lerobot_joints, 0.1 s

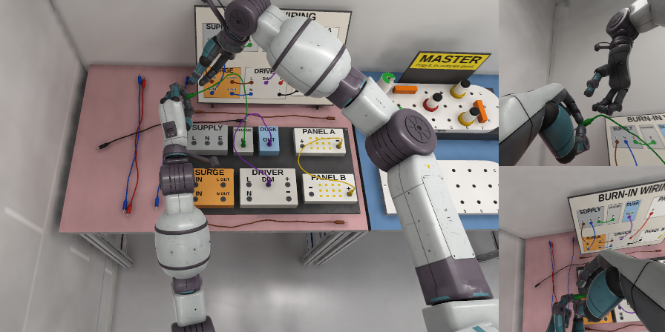R joints 97 13 -69 58 85 -88 96, 851 96 366, -28 71 -65, 56 -43 -71, 28, tips 21 34 153, 34 82 154, 9 83 154. L joints 32 7 -6 105 8 -26 27, 845 139 304, 83 -37 -42, -52 -26 -81, 0, tips 25 -44 133, 27 -69 135, 9 -55 78. Torso joints 552. Base. Camera 216 198 1201, 38 -18 -91, -28 -96 7
{"right_j1.pos": 97.3, "right_j2.pos": 12.9, "right_j3.pos": -69.3, "right_j4.pos": 57.7, "right_j5.pos": 85.0, "right_j6.pos": -88.0, "right_j7.pos": 96.0, "right_grip.pos": 24, "right_thumb_x.pos": 21.3, "right_thumb_y.pos": 33.6, "right_thumb_z.pos": 153.0, "right_index_x.pos": 33.9, "right_index_y.pos": 81.9, "right_index_z.pos": 154.5, "right_middle_x.pos": 9.0, "right_middle_y.pos": 82.6, "right_middle_z.pos": 154.2, "left_j1.pos": 32.3, "left_j2.pos": 7.0, "left_j3.pos": -6.2, "left_j4.pos": 104.5, "left_j5.pos": 7.6, "left_j6.pos": -26.1, "left_j7.pos": 27.4, "left_grip.pos": 0, "left_thumb_x.pos": 25.1, "left_thumb_y.pos": -44.1, "left_thumb_z.pos": 133.3, "left_index_x.pos": 27.4, "left_index_y.pos": -68.7, "left_index_z.pos": 135.0, "left_middle_x.pos": 9.0, "left_middle_y.pos": -55.4, "left_middle_z.pos": 78.3, "t1.pos": 551.9, "forward.pos": 0.0, "left.pos": 0.0, "turn_left.pos": 0.0}

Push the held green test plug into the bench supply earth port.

{"right_j1.pos": 97.0, "right_j2.pos": 13.0, "right_j3.pos": -69.4, "right_j4.pos": 57.9, "right_j5.pos": 84.9, "right_j6.pos": -87.8, "right_j7.pos": 96.4, "right_grip.pos": 24, "right_thumb_x.pos": 21.5, "right_thumb_y.pos": 33.6, "right_thumb_z.pos": 152.9, "right_index_x.pos": 33.8, "right_index_y.pos": 82.0, "right_index_z.pos": 154.4, "right_middle_x.pos": 9.0, "right_middle_y.pos": 82.6, "right_middle_z.pos": 154.1, "left_j1.pos": 32.3, "left_j2.pos": 7.0, "left_j3.pos": -6.2, "left_j4.pos": 104.5, "left_j5.pos": 7.6, "left_j6.pos": -26.1, "left_j7.pos": 27.4, "left_grip.pos": 0, "left_thumb_x.pos": 26.5, "left_thumb_y.pos": -54.9, "left_thumb_z.pos": 128.5, "left_index_x.pos": 30.3, "left_index_y.pos": -57.0, "left_index_z.pos": 127.9, "left_middle_x.pos": 9.0, "left_middle_y.pos": -55.4, "left_middle_z.pos": 78.3, "t1.pos": 551.8, "forward.pos": 0.1, "left.pos": 0.0, "turn_left.pos": 0.0}
